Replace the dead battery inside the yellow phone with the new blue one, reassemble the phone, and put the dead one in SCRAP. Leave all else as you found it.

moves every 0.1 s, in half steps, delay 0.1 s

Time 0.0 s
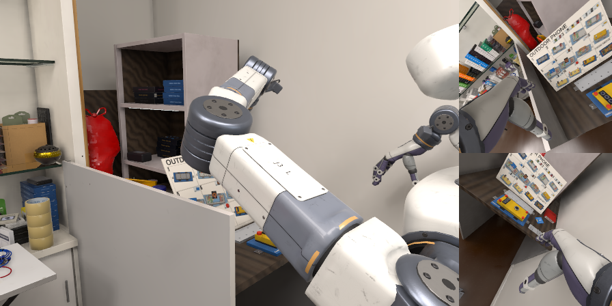C510 R625571498500600500428500569096t515488623i521606624m504606625r487607622l472604602e694578451 L503542478500600500573500431096t515512623i521394624m504394625r487393622l472396602e498517383

hold
R500496500 L500496500
R500482500e500482500 L500482500e500482500
R500464500e500464500 L500464500e500464500
R500448500e499450503 L500448500e500450500
R499440498e499446505 L502440499e504446500
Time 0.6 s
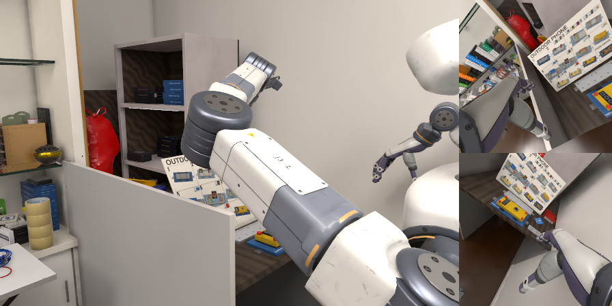C510 R625566498500600500428500569096t515488623i521606624m504606625r487607622l472604602e694572452 L503538478500600500573500431096t515512623i521394624m504394625r487393622l472396602e498512383

R500442500e499446505 L500442500e504448500
R500452500e500452500 L500450500e502452499
R500456500e500456500 L498456501e500456500
R500458500e500456500 L500458500e498456501
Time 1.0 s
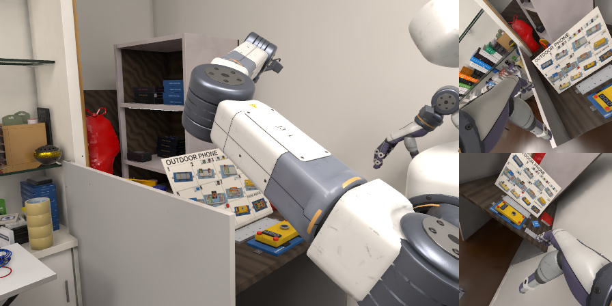C510 R625556498500600500428500569096t515488623i521606624m504606625r487607622l472604602e694563452 L503527478500600500573500431096t515512623i521394624m504394625r487393622l472396602e499502384

R500462500e501458495 L500462500e497458499
R500476500e504468491 L500476500e493466500
hold
R500498500
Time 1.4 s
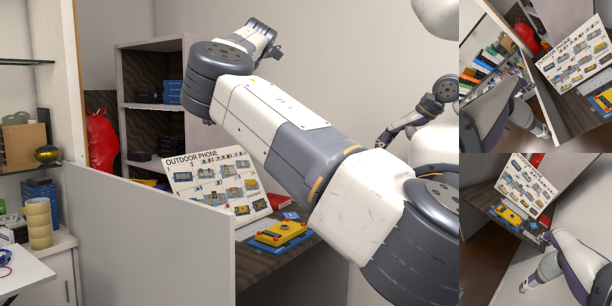C510 R625550498500600500428500569096t515488623i521606624m504606625r487607622l472604602e694556451 L503521478500600500573500431096t515512623i521394624m504394625r487393622l472396602e498496383

hold
L500498500
hold
hold
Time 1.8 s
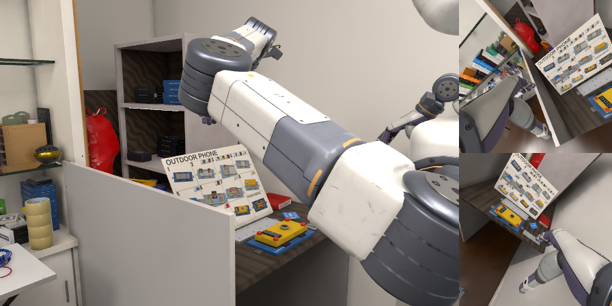C510 R625550498500600500428500569096t515488623i521606624m504606625r487607622l472604602e694557451 L503521478500600500573500431096t515512623i521394624m504394625r487393622l472396602e498496383

B500498506
B500494516
B500490529
B500486541
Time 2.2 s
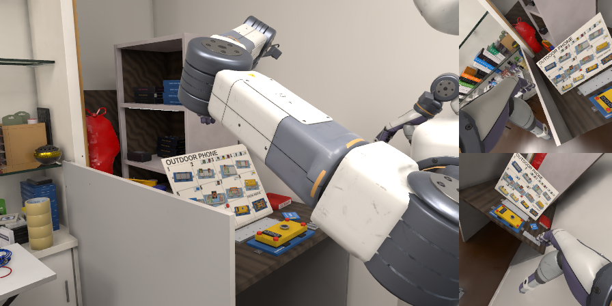C510 R621549500500600500426500567096t515488623i521606624m504606625r487607622l472604602e691557457 L500521475500600500575500433096t515512623i521394624m504394625r487393622l472396602e498496381

B499482551
B498478560
B497475569
B496473575
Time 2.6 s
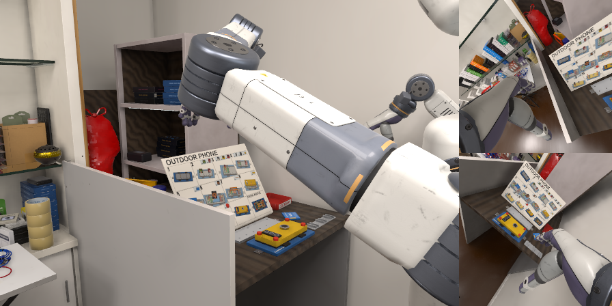C510 R604549507500600500416500554096t515488623i521606624m504606625r487607622l472604602e679557477 L488521464500600500584500446096t515512623i521394624m504394625r487393622l472396602e501496369

B494472579
B492472580
B491472582
B490473580
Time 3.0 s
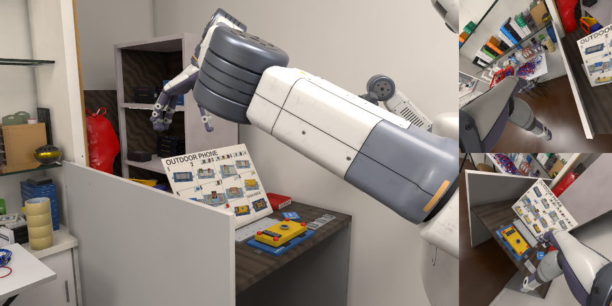C510 R579550512500600500406500534096t515488623i521606624m504606625r487607622l472604602e659556500 L476521444500600500594500466096t515512623i521394624m504394625r487393622l472396602e511496354

B488475576
B487477572
B488480564
B489484556
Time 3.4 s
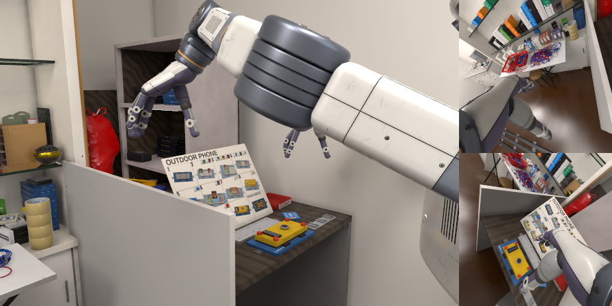C510 R557550509500600500401500513096t515488623i521606624m504606625r487607622l472604602e639556514 L471521421500600500599500488096t515512623i521394624m504394625r487393622l472396602e524496340

B490488545
B492491536
B495494524
B498497511
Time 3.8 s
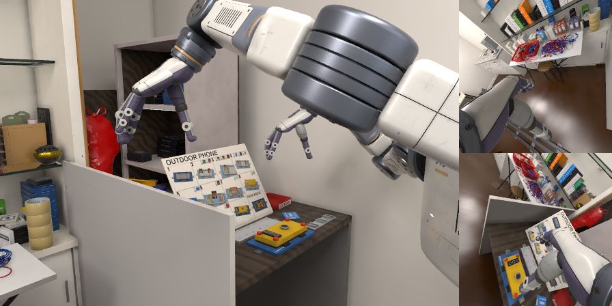C510 R546550505500600500400500500096t515488623i521606624m504606625r487607622l472604602e627557519 L471521406500600500600500500096t515512623i521394624m504394625r487393622l472396602e533496334

hold
hold
L500500500
hold
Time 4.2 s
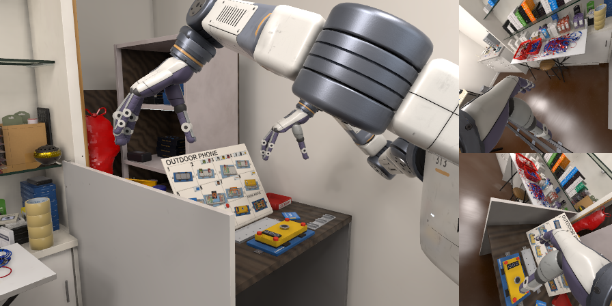C510 R544550504500600500400500499096t515488623i521606624m504606625r487607622l472604602e627557519 L471521405500600500600500501096t515512623i521394624m504394625r487393622l472396602e533496334

hold
hold
hold
Ri498500500m500487500r500495501
Ri496500500m500461491r500472499l501485506
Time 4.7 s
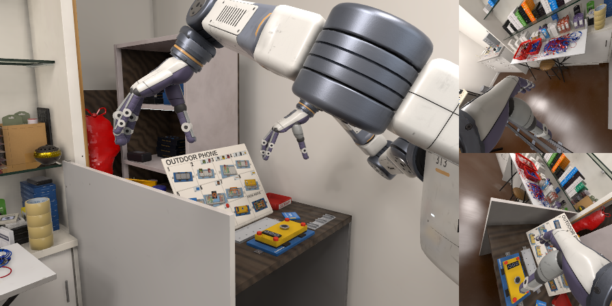C510 R545550504500600500400500499096t515488623i521606624m504604625r487606622l472604602e627557519 L471521405500600500600500501096t515512623i521394624m504394625r487393622l472396602e533496334

Ri495500500m501443468r501440477l505454502
Rm502452453r502440452l507436478
Ri498500500m502475459r504464447l506451454
Rr502491466l504479458
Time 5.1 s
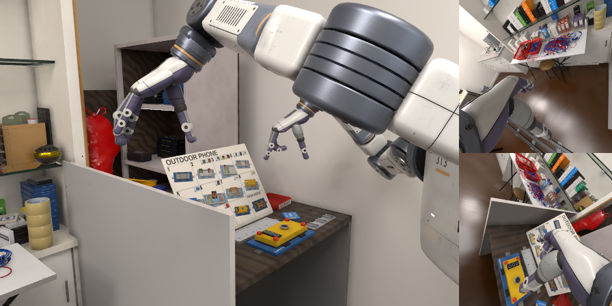C510 R545550504500600500400500499071t515488623i516604624m506544582r490540580l478540585e627557519 L471521405500600500600500501096t515512623i521394624m504394625r487393622l472396602e533496334

Rm501499492l501499476
Rm500500498r500501497
R500508500500504500500t500509501i499491501r500500498l501501497
R497526499500510500500t500512501i499489501
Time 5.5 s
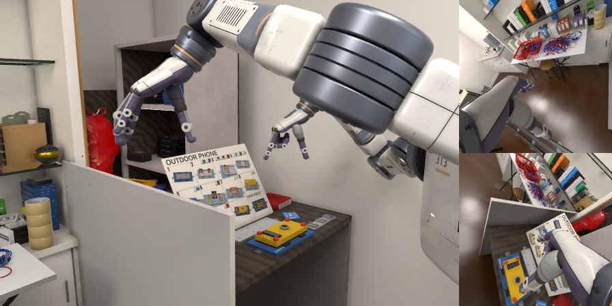C510 R545550504500600500400500500069t515489623i515603624m506543574r490540567l479539561e627557519 L471521405500600500600500501096t515512623i521394624m504394625r487393622l472396602e533496334

R495548499500520500500t500514501i500487501
R490568499500530500500t500510497i500487491l500500499
R489580497500534500500t500511491i500487486
R489586497500536500500t501513483i501488483
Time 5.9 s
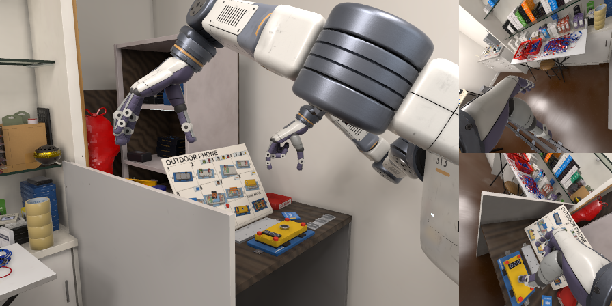C510 R543561504500600500401500517042t515506622i515583618m506543574r490540566l479539560e632561516 L471521405500600500600500501096t515512623i521394624m504394625r487393622l472396602e533496334

R489586497500536500500i501490489e531510486
R489586497500536500500t501511490i502489496e520516486
R489586497500534500500t500511496i501490499e513526486
R489586497501534502500t501511499i501495500e505526485
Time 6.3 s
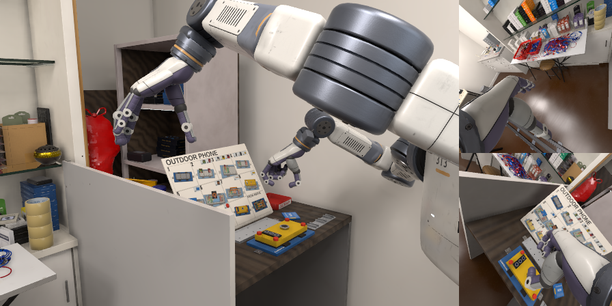C510 R541577503500600500408500539022t517520607i517570608m506543574r490540566l479539560e636564514 L471521405500600500600500501096t515512623i521394624m504394625r487393622l472396602e533496334

R489588497501534502500t500503500i500496500e507514492
R489586497500532500500t500499500i500498500
R490584499500530500500t500498500
R490580499500528500500t500502500
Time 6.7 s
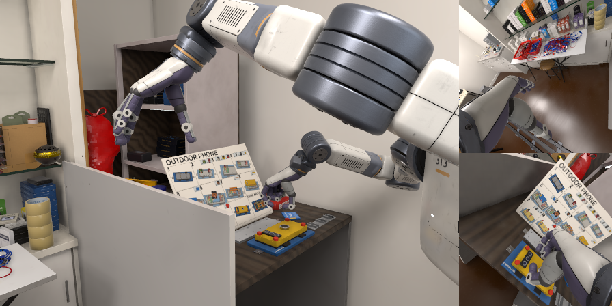C510 R539594503500600500418500558017t517523607i517567608m506543574r490540566l479539560e637566513 L471521405500600500600500501096t515512623i521394624m504394625r487393622l472396602e533496334

R492574498500524500500t500502500
R495560499500516500500t500504498i501495498m500500498r500500499l500500499
R497546499500510500500t500501499i500499499m500500499r500500501l501500500
R500534500500506500500t501505498i501495498m500500498r500500499l500500499e498498501
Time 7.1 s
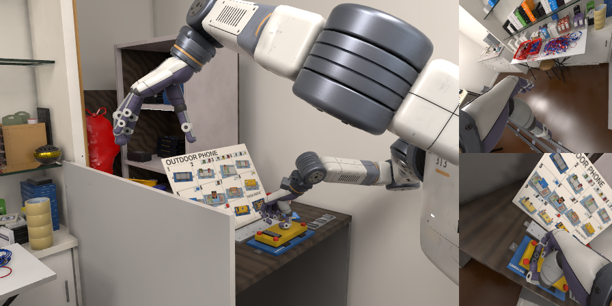C510 R538606503500600500426500567012t517527606i518564607m506543573r490540565l479539559e635567513 L471521405500600500600500501096t515512623i521394624m504394625r487393622l472396602e533496334

R500524500500504500500t500500501i499502501m500500501r500500501l500500501
R500514500t500500501
hold
R498502501
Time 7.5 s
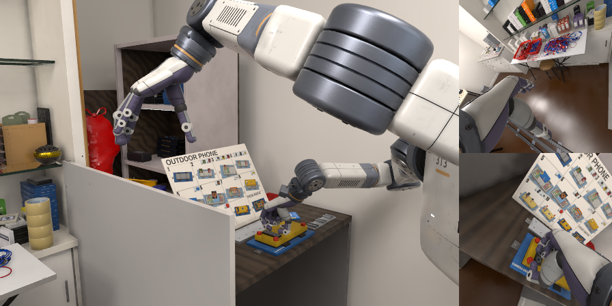C510 R538610503500600500427500568012t517527606i517566608m506543574r490540566l478539560e635567513 L471521405500600500600500501096t515512623i521394624m504394625r487393622l472396602e533496334

hold
hold
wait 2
R504516500
R505532501
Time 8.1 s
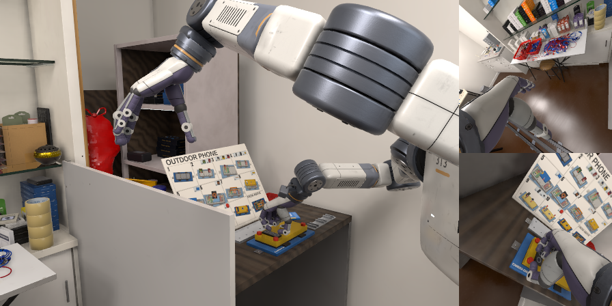C510 R537610503500600500427500568013t517527606i517566608m506543574r490540566l478539560e635567513 L471521405500600500600500501096t515512623i521394624m504394625r487393622l472396602e533496334

R505540501
R503532501
R502524499501500502500
R500516500
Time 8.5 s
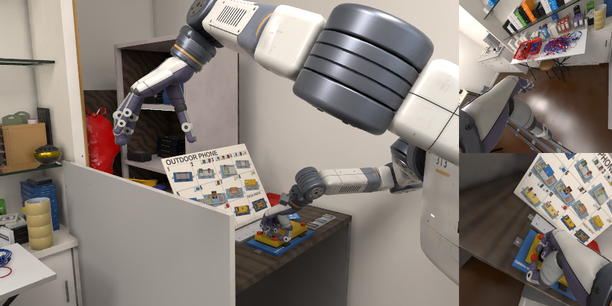C510 R538616503500600500427500568012t517527606i517566607m506543574r490540566l478539560e637569511 L471521405500600500600500501096t515512623i521394624m504394625r487393622l472396602e533496334

hold
R502512499
Ri499502503
hold
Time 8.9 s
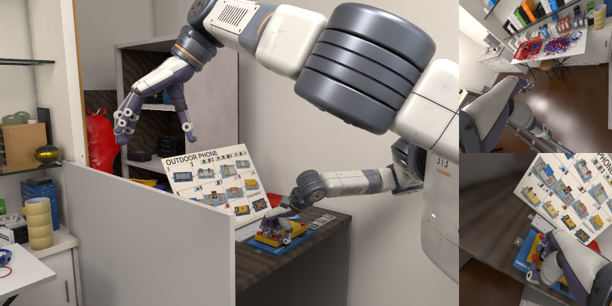C510 R538616503498600501427498569012t517527606i518566606m506543574r490540566l478539560e637569511 L472521405500600500600500501096t515512623i521394624m504394625r487393622l472396602e533496334

Ri499502504
hold
Ri499503504
R502508499t500505500i500497502
R503502498
R503500498i500496501
R503500498t500499500i500496501
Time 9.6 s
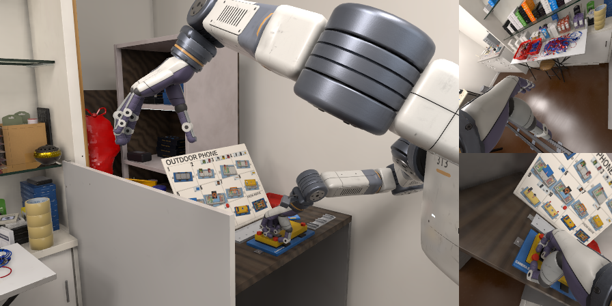C510 R538616503499600500427499568009t517530607i518563607m506543574r490540566l478539560e637569511 L471521405500600500600500501096t515512623i521394624m504394625r487393622l472396602e533496334

Ri500496500
Ri500495500
Rt501500499i500499500
Rt501508497i501494497m500500499r500500498l501500498
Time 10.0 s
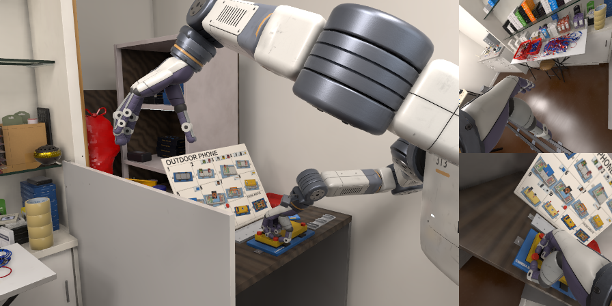C510 R538616503499600500427499568008t517529607i518560608m506543574r490540566l478539560e637569511 L471521405500600500600500501096t515512623i521394624m504394625r487393622l472396602e533496334

Rt502515493i503488493m500500497r500500497l501500497
Rt502518491i503484490r500500497
Rt502515493m500500497r500500497l501500497
Rt501516492i501483490m500500497r500500497
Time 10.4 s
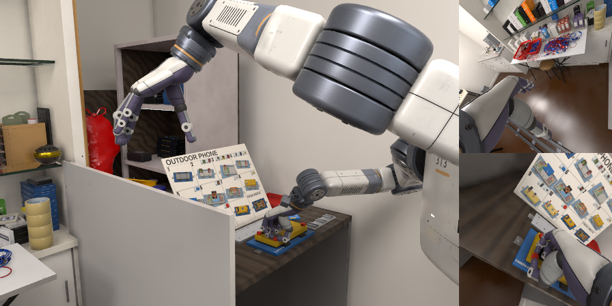C510 R539616503499600500427499569003t518533605i521560607m506543571r490540563l479539557e637569511 L471521405500600500600500501096t515512623i521394624m504394625r487393622l472396602e533496334

R498498497m500500497l501501498
R499494498m500500497r500500497l500500498
R499490498t502515491m500500497l500500498
R499486498i502482488m500500497r500501497l500500498
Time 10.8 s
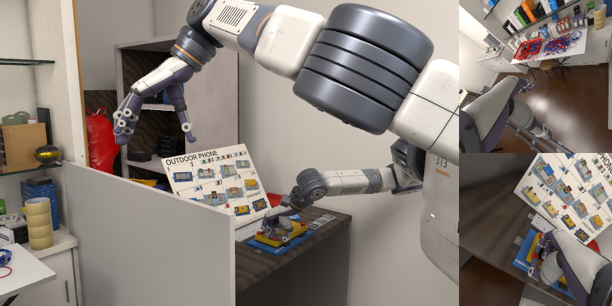C510 R539616503500600500427500568002t517534606i520560608m506543568r490540560l479540555e637569511 L471521405500600500600500501096t515512623i521394624m504394625r487393622l472396602e533496334

R499482498
R499480498m500500497r500501498l500501498e493490504
R499480498
R499482498t503519488i504481488m500501498r500501498
